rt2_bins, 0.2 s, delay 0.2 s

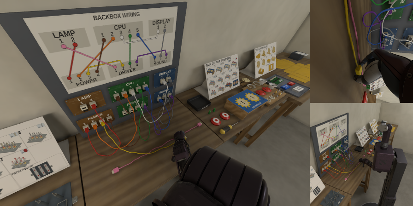R 262 -493 872, -20 -67 -71, 94 -34 5, 17, tips 12 19 104, 13 60 105, 5 37 62, -8 34 55, -18 33 50. Base. Head -47 43. Camera 105 -63 1578, 49 -54 -68, -74 -68 0

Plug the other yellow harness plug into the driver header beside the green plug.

0 128 128 128 128 128 128 255 128 131 128 128 125 128 128 128 128 128 128 128 128 128 128 128 128 128 128 128
